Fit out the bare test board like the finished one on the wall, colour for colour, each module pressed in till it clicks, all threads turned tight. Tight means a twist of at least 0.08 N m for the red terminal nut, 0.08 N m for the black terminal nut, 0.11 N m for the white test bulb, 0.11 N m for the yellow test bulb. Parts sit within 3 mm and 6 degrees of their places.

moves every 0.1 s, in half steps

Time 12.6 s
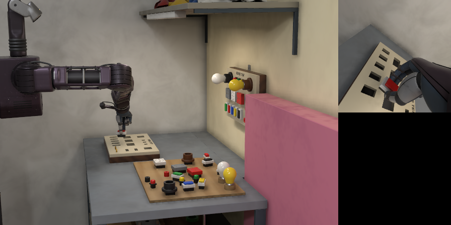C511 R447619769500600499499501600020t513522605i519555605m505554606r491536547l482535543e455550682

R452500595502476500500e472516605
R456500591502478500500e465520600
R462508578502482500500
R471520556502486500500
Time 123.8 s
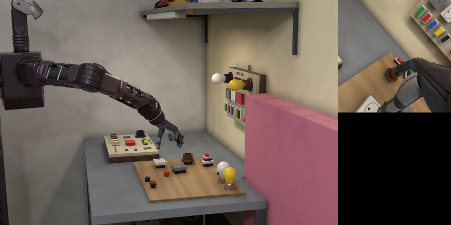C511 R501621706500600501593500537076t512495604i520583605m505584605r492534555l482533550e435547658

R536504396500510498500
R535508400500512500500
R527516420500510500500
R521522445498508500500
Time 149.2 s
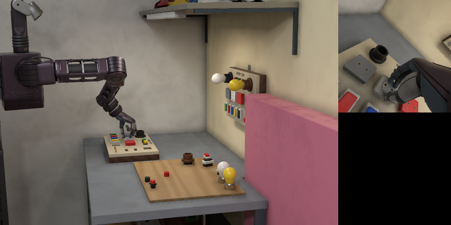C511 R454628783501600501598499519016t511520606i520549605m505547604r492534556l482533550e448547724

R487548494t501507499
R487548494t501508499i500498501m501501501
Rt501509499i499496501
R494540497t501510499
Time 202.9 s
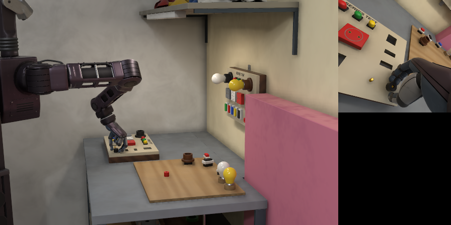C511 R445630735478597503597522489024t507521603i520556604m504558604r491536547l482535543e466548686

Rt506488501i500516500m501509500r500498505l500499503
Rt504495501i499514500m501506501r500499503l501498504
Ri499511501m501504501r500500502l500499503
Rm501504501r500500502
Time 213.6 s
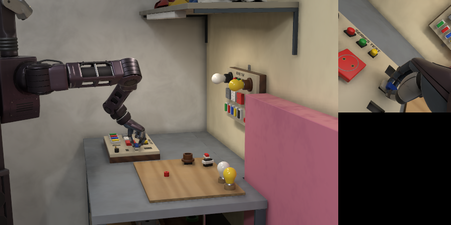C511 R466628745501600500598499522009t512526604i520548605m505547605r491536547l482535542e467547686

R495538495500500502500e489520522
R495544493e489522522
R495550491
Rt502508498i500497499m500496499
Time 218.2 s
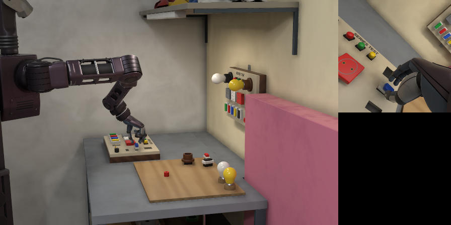C511 R465624745500600500598500521017t513524604i520553605m505553605r491534555l482533550e467544685

Rt500503500i500494500m500495500
Rt500504500i500494500m500495500
Ri500494500m500495500
R502504498t499504500i500494500m500495500
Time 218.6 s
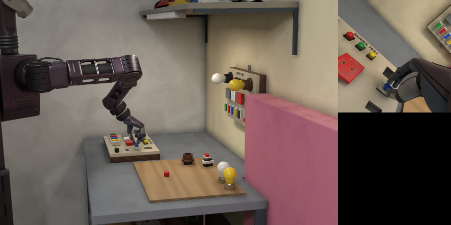C511 R466624745500600500598500521006t513528604i520546606m505547605r491534555l482533550e467544685

Rt499504500i500495500m500495500
R499506496t500504500m500495500
R499508496t500505500i499498499
R499512496t500505500i499499499
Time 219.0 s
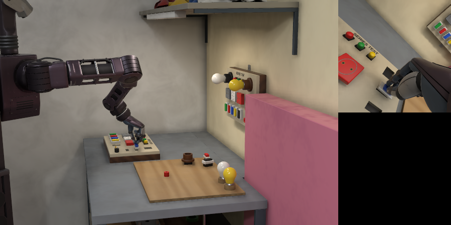C511 R466625745500600500598500521000t512532605i520543606m505542605r491534555l482533550e467545685

R497516496t500505500
R495522495t501510496i499493497m500496497
R495526493t504527485i495484492m499487492r500500498l500500498
R497528492t508541470i492476486m498480486
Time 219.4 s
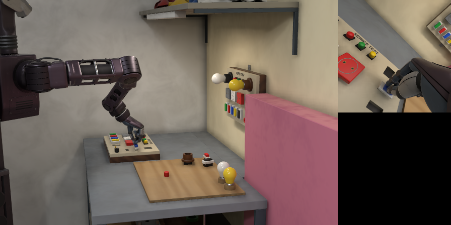C511 R465625745500600501598499521000t513534604i522543606m505537602r491534554l482533549e467545685

Rt508544465i490475484m498482486r500500498l501500498
Rm498488490r500500498l501500498
Rt506538468i488469482m500498499r500500498
R505516491m500501502r500500498l500500498
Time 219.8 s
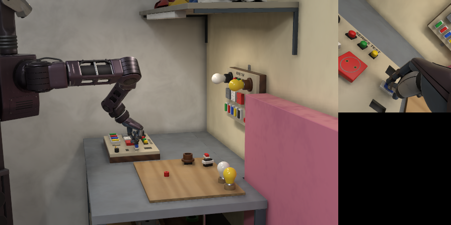C511 R464627745500600501598500521000t514539602i523547607m503523593r492534552l483533547e467546686

Rt506537470i489471484
R503512495t504528481i492479491m501508505
R502508498t500505496i497495497m502520509r500500502l500500502
R502504500t498484502i498507498m502529510r500500504l500500503
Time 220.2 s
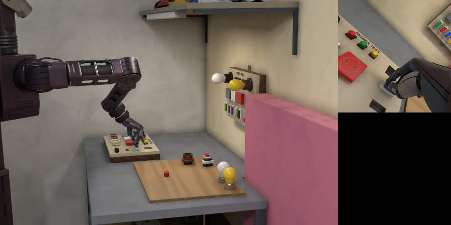C511 R465626746500600501598500521000t515538602i522548607m504536599r492534552l482532547e467546686

R502500498t498481502i497510498l500500502
R503496494t498481503i498513498m501517504l500500502
R505494493i499508500m500510502r500500501
R503496495t500497501i500502501m500505501r500500501
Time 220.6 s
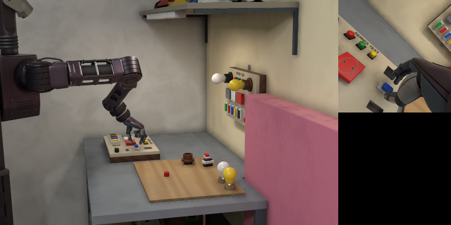C511 R465625745500600500598500521026t513520604i520560605m505558605r492534555l482532550e467545685

R501498496t500500501i500499501m500501500
Rt500501500
Ri500499500
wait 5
R499500496
hold
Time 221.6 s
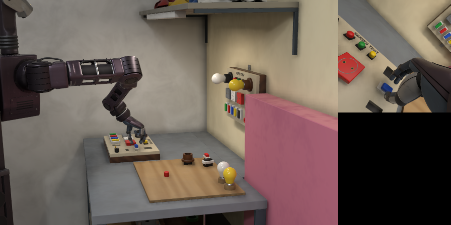C511 R465625745500600500598500521024t513521604i520558605m506558605r492534555l482532550e467545685

hold
hold
R501504496t500510500i500494500m500490500
R499506496
R499508496t500504500i500494500m500495500
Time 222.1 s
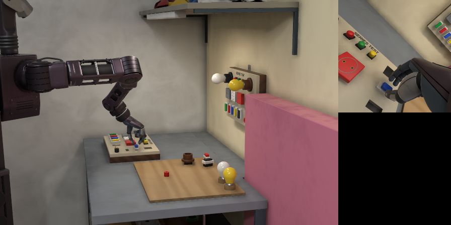C511 R465625745500600500598500521012t513527605i520554606m506551605r492534555l482532550e467545685

R500508498t500502500i500496500m500499500
Rt501510497i499494498m499495498r500500499
R500506498t500502500i500497500m500498500r500499500
R499506496t501511496i499494498m500494497r500500499l500501499
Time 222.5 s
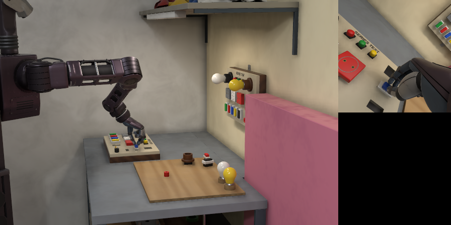C511 R465626745500600500598500521002t513533604i519548605m505549605r492534555l482532550e467546685

R499510496t502518491i498491496m499490495r500500497l501500498
R499514496i498491496l501500498
R497520494t502517493i499492497l501500498
R497528492t502518492r500500498l501500498
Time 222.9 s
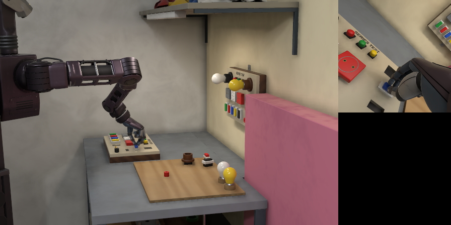C511 R465627745500600500598500521001t512533603i519546604m504548604r492534552l482533548e467547685

R495532491r500500498
R495540491t502516493i499494497m500492496r500500498l500500498
R493544491t502514494i499494498m500492497r500500498l500500498
Rt502513494i499495498m501493497r500500498
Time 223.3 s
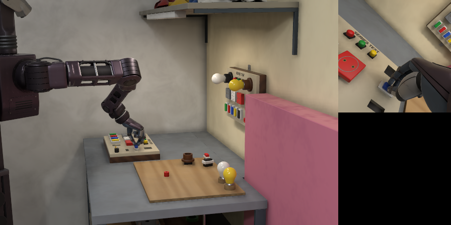C511 R465627745502600502598498521002t513534603i519547604m504549604r492534550l482533545e467547685

Rt502517492i499492497m500490496r500501498l500501499
R497534492t503519491i499491497m500489496l500501499
R499526494t503524488i498488495m500487494
R499518496t504526487i498487495m500486494r500501499l500501499
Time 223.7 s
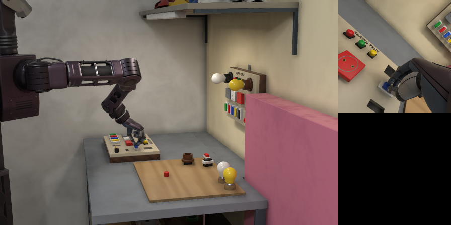C511 R465627745501600501598499521002t513533603i519546604m507549604r492535548l482534544e467547685

R500512498t503525487i498488495
Rt503522489i498490496m497488495
Rt502518492i498493497m496491496r499501499l500501499
R497512496t501513494i499495498m497493497
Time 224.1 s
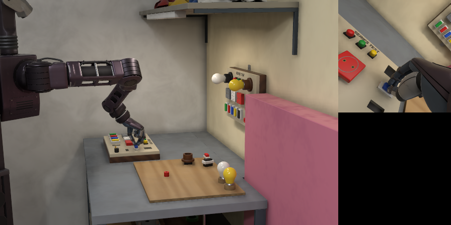C511 R465627745500600500598500521001t512533603i518546604m506548604r492536547l482535543e467547685

Rt502510496i500497499m498494498
R499508494t502509496i500498499m499495498
R503486494t501500500i501506502m500504501r500500501l500500501
R515466488500496502500t500481502i502522503m500520502r500498506l501498504e496458503
R545464472500494500500t499466502i501531501m500530501r500498505l501497505e507456477
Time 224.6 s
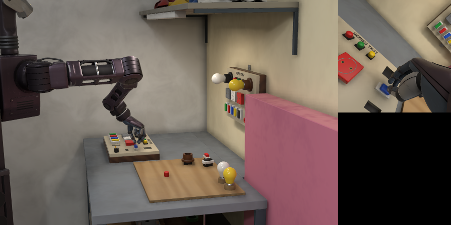C511 R466624744500600500598500522011t513530604i520554606m506554606r491535549l482535544e467544684

R572478454500490500500t499469501i500526499m499526500r500499506l501498505e519480445
R593492445500490500500t500482499
R595500445500490500500m500505499l500500502e520508427
R596502447500488500500r500500502e516522427
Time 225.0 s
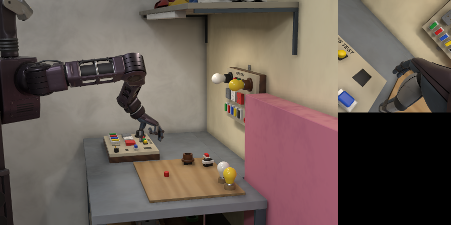C511 R483620734499600500596501529066t513500605i520579605m505579605r491534554l482533549e472542668

R596502447500488500500l500500501e511520434
R595504445500490500500e507524434
R595502445502490500500e503514447
R597504442500490500500
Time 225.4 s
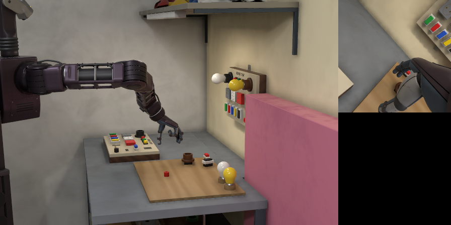C511 R503621724499600500593501536068t513499604i520579605m505579605r491534556l482533550e474547653

R596502447500488498500
R596502447500488498500
R596504447500490500500
R594512447500490500500
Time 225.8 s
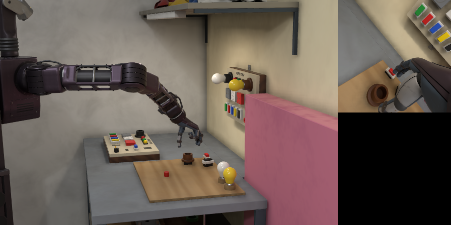C511 R522621713499600500590501543068t513499604i520579605m505579605r491534556l482533550e474548647

R590520449500490500500
R571530460500492498500
R551534473
R528526486500498498500
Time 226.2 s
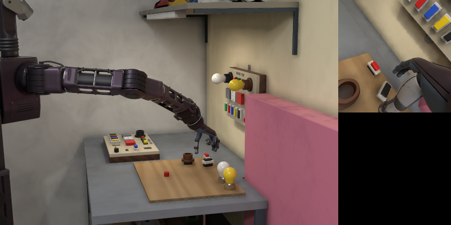C511 R537626705500600500588500548068t513499604i520579605m505579605r491534556l482533550e474554650

R513512494
hold
hold
R506516499t500506500i500494500m500495500
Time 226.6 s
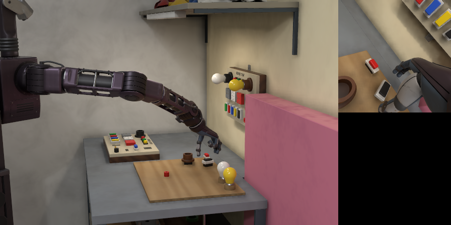C511 R538627704500600500588500548067t513499604i520579605m505579605r491534556l482533550e474556651

R508528499
R506536499t500506500i500494500m500495500
R506532499t500506500i500494500m500495500
R506526499t500505500i500494500m500495500
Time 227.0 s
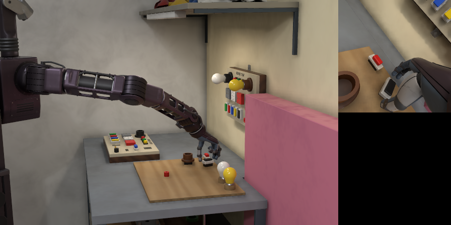C511 R538633704500600500588500548052t513507604i520571605m505572605r491534556l482533550e473559653

R506520499t500505500i500495500m500495500
Rt500505500i500495500m500495500
Rt500505500i500495500m500495500
Rt500504500i500495500m500495500
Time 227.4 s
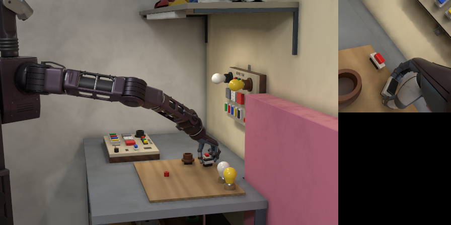C511 R538635704500600500588500548041t513512604i520565605m505566605r491534556l482533550e473561654

Rt500499500i500500501m500495500
Ri500501500m500495500
Rt500503500i500498500m500499500
Rt500510499i500496499m500499499r500500498l500500499
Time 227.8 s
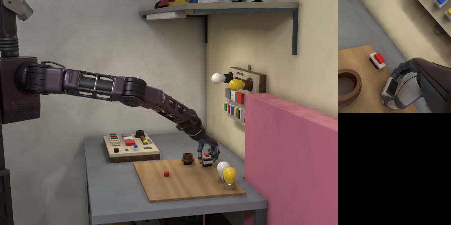C511 R538635704500600500588500548040t513511604i520564605m505564605r491534556l482533550e473561654

R508498497t501514498i500494499m500498499l501500498
R506488497t501511499m500496499r500500497
R504468499502502502500t501511499i499494499m500494499l501501498
R498450502r500500498l501500498
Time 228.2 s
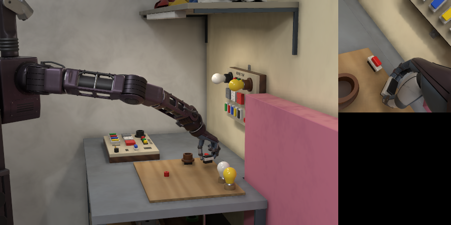C511 R538630704500600500588500547038t513513605i520564605m506564605r491534553l483533547e473559652

R478436513500502502500r500500498l500500498
R453436527500504502500r500500498l500500498
R431456542500506500500
R418482551500508500500r500500498l500500498e500470500
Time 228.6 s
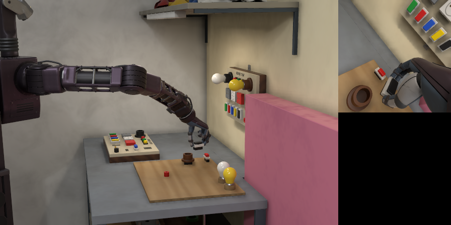C511 R527619711500600500589500545038t513513605i520564605m506564605r492534551l482533545e474550647

R411496556500508500500e500478518
R409500559500508502500e502486532
R409502557500508502500r500501498l500501499e501492538
R409502555500508502500e500494546
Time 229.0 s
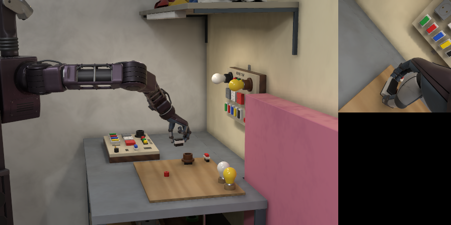C511 R508618723500600500592500539038t513513605i520564605m506564605r492534548l482534544e474547651

R409502555500508502500e499498553
R411500555500508502500e496496563
R409502555500508500500e494498572
R409502557500506500500e489500582
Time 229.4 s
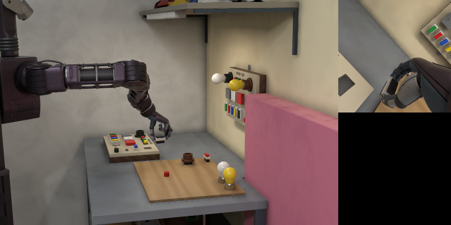C511 R488618736500600500594500534038t513513605i520564605m506564605r492535548l482534543e474547661

R409502555500506502500e485500583
R409502555500508502500e476488594
R407500555500508502500e466472608
R409500555500508500500e453458615
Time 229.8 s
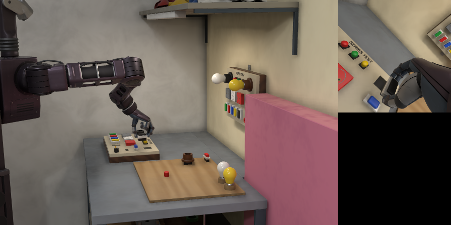C511 R469618748499600500596501529038t513513605i520564605m506564605r492535548l482534543e470545678

R409500555500506500500e438452621
R411500555500508500500e429464617
R412498552500508500500e423470605
R418502547500506500500e426486591
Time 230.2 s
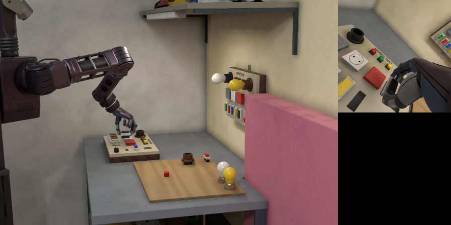C511 R451618759500600500597500524038t513513605i520564605m506564605r492535548l482534543e458537699

R436514537500504502500e439508571
R459524524500504502500
R479520509
hold
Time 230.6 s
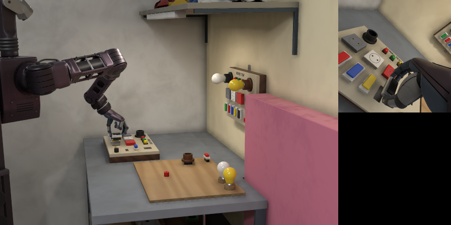C511 R443621764499600500598501521038t513513605i520564605m506564605r492535548l482534543e450539708

hold
hold
hold
hold
R498520500490500497500
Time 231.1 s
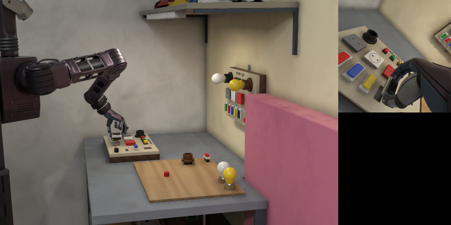C511 R443621764499600500598501522038t513513605i520564605m506564605r492535548l482534543e450539708

R496534503479500495500
R494534503481500494500
R498522500487500496500
R499514496
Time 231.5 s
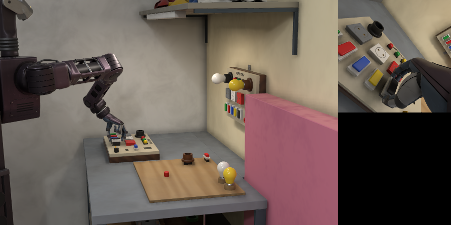C511 R442627765502599488598501521038t513513605i520564605m506564605r492535548l482534543e446545713

R501508496
R502504498
R502502500502500500500
R501504496515500504500
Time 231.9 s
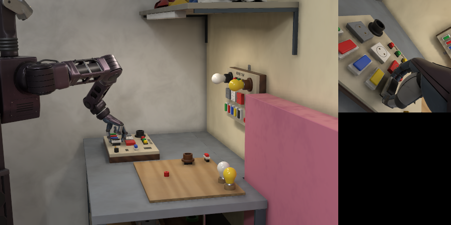C511 R442628765502599488598501521038t513513605i520563605m505563605r492535548l482534543e445545713

R503508490527500506500
R504512487523500505500
R503514492
R501510496
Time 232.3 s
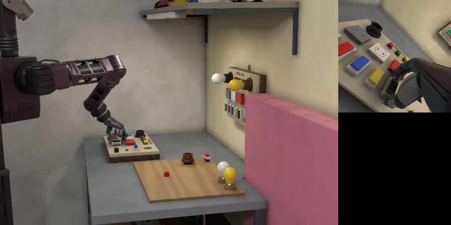C511 R442630764499600500598501521038t513513605i520563605m505563605r492535548l482534543e449546710

hold
hold
R502504498t500509499i500497500m500497499r500501499l500501500
Rt500503500i500499500m500499500r500501500
